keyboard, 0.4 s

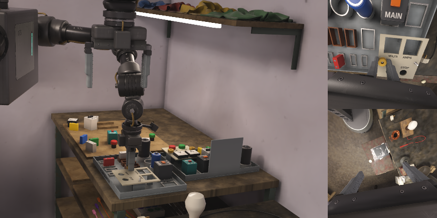R -90 180 911, 0 100 0, 95 0 30, 110. L -80 563 1372, 0 100 0, 28 0 -96, 23. Camera 628, 2 25 97, 100 -7 0

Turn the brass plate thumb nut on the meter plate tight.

L> a1 w1 e48 x4
